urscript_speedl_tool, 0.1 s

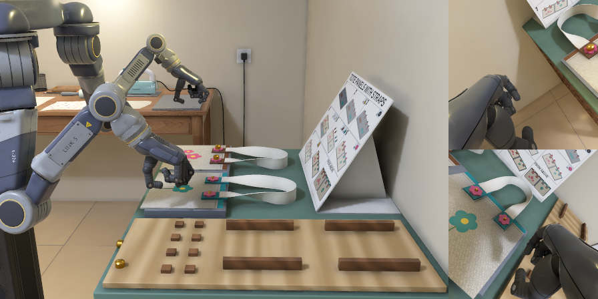R -127 399 965, 0 100 1, 99 0 17, 14, tips 17 27 107, 17 67 108, 6 43 74, -10 40 66, -22 39 59. L -119 345 1599, 1 100 0, -100 1 5, 30, tips 16 -16 107, 16 -78 108, 6 -44 74, -10 -40 66, -21 -39 60. Base. Camera 473, 0 30 95, 100 1 0

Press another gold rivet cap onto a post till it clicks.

speedl(in_tool([-0.217, -0.113, 0.000, -0.03, -0.02, -0.15]), a=5) # right
rq_move(218) # right
set_thumb([0.000, 0.000, 0.000]) # right
set_index([0.000, 0.000, 0.000]) # right
set_middle([0.000, 0.000, 0.000]) # right
set_ring([0.000, 0.000, 0.000]) # right
set_little([0.000, 0.000, 0.000]) # right
speedl(in_tool([0.000, 0.000, 0.000, 0.00, 0.00, 0.00]), a=5) # left
rq_move(175) # left
set_thumb([0.000, 0.000, 0.000]) # left
set_index([0.000, 0.000, 0.000]) # left
set_middle([0.000, 0.000, 0.000]) # left
set_ring([0.000, 0.000, 0.000]) # left
set_little([0.000, 0.000, 0.000]) # left
set_base([0.000, 0.000, 0.00])
